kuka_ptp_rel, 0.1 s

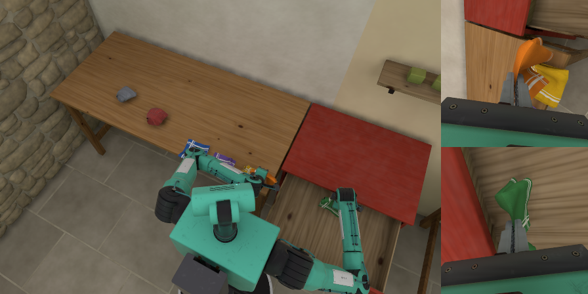R joints 22 42 -28 97 41 -84 115, 594 -360 781, 25 1 -97, -97 -1 -25, 3. L joints 54 18 -76 132 14 -116 -7, 466 14 990, 71 0 -70, -70 -1 -71, 4. Torso joints 665. Base. Camera -218 -171 2385, 44 27 -85, 47 -88 -4

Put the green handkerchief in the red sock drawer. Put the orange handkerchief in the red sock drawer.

R: PTP_REL {A1 -0.09, A2 -0.43, A3 -0.19, A4 -1.11, A5 -0.38, A6 0.89, A7 -0.46}
R: GRIP(0.0)
L: GRIP(5.2)
